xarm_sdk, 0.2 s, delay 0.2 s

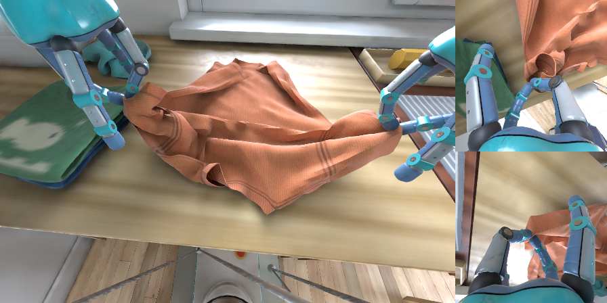R 294 -219 80, 0 9 -100, 42 91 8, 0, tips 0 -8 120, 76 0 122, 0 5 119, -83 0 119. L 327 137 98, -1 -8 -100, 23 -97 7, 0, tips 0 7 120, 76 0 122, 0 -5 119, -76 0 121. Base. Head 0 56. Camera 148 0 237, 56 0 -83, 0 -100 0
right.set_servo_cartesian([294.1, -219.0, 80.1, 175.4, -2.3, 155.4])
right.set_gripper_position(0)
right.move_thumb(0.0, -7.5, 119.8)
right.move_index(75.9, 0.0, 121.8)
right.move_middle(0.0, 5.0, 118.6)
right.move_ring(-83.0, 0.0, 118.8)
left.set_servo_cartesian([327.4, 136.7, 97.9, 175.9, 1.9, 13.2])
left.set_gripper_position(0)
left.move_thumb(0.0, 7.0, 119.6)
left.move_index(75.5, 0.0, 121.6)
left.move_middle(0.0, -5.1, 119.0)
left.move_ring(-75.8, 0.0, 121.4)
base.move(0.0, 0.0, 0.0)
head.move(0.1, 56.1)

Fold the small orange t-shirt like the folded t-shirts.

right.set_servo_cartesian([293.2, -226.5, 70.8, 175.4, -2.2, 155.4])
right.move_thumb(0.0, 15.3, 101.0)
right.move_index(75.6, 0.0, 122.0)
right.move_middle(0.0, -24.9, 89.6)
right.move_ring(-84.7, 0.0, 117.4)
left.set_servo_cartesian([326.3, 106.3, 110.0, 176.3, 1.4, 10.4])
left.move_thumb(0.0, -15.8, 100.6)
left.move_index(75.4, 0.0, 121.7)
left.move_middle(0.0, 25.9, 89.0)
left.move_ring(-76.2, 0.0, 121.2)
